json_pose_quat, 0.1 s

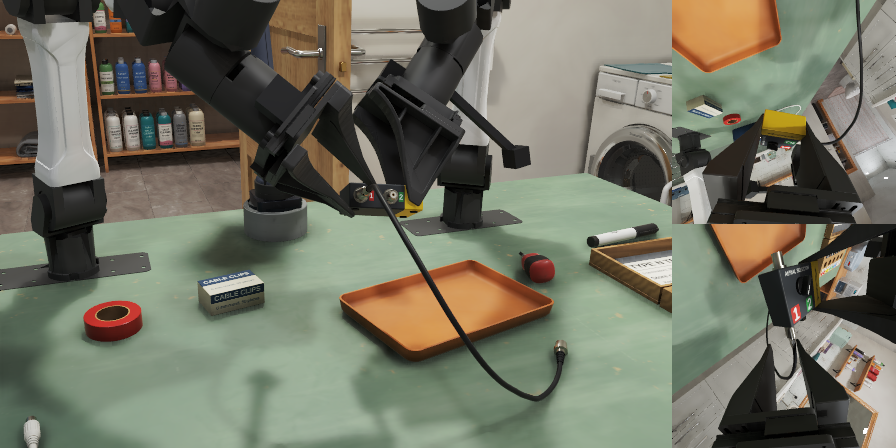R 413 -29 193, 41 69 -60, -23 71 67, 32. L 372 48 168, 32 -63 -71, 88 -9 48, 50. Camera 956 -243 384, -88 32 -35, 34 94 1
{"right": {"position": [0.413, -0.029, 0.193], "rotation": [0.240, -0.029, 0.893, 0.380], "gripper": 0.032}, "left": {"position": [0.372, 0.048, 0.168], "rotation": [0.377, 0.733, 0.561, -0.069], "gripper": 0.050}}

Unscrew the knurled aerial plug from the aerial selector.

{"right": {"position": [0.409, -0.027, 0.199], "rotation": [0.246, -0.020, 0.911, 0.330], "gripper": 0.028}, "left": {"position": [0.370, 0.044, 0.181], "rotation": [0.342, 0.741, 0.577, -0.020], "gripper": 0.040}}
